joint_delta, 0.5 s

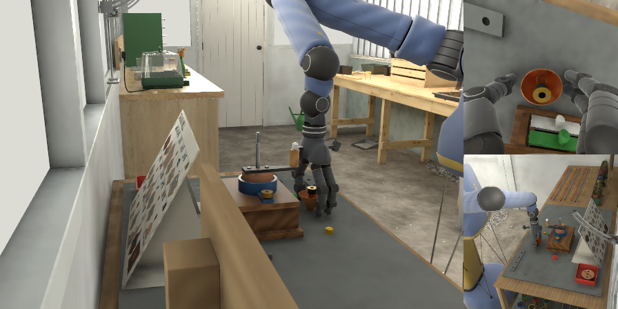R joints 116 31 -125 125 -61 7 86, 611 -130 38, 0 0 -100, -6 100 0, 89, tips 0 -56 177, 15 55 178, -15 55 178. Torso joints 593. Base. Camera 1203 888 487, -33 -91 -27, -94 34 -1

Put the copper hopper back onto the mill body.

R498499498500503496500483t500512495i500488495m500488495 B500500500
